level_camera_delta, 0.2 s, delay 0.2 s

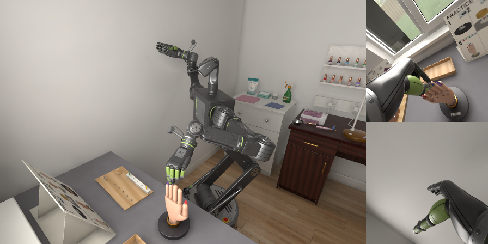R -131 116 1458, -74 -27 -61, -60 -14 79, 96, tips 15 -12 123, 21 106 124, 4 106 125, -13 107 122, -28 104 102. L -39 548 639, -14 98 -16, 48 21 85, 0, tips 14 -41 124, 17 -53 125, 7 -45 63, -11 -43 56, -22 -42 51. Base. Camera 789, 0 42 91, 100 -1 0

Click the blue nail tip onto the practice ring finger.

R500500500500500500500 L500500500500500500500t503484494i503517493m500501500r500500500l500500501 B500500500
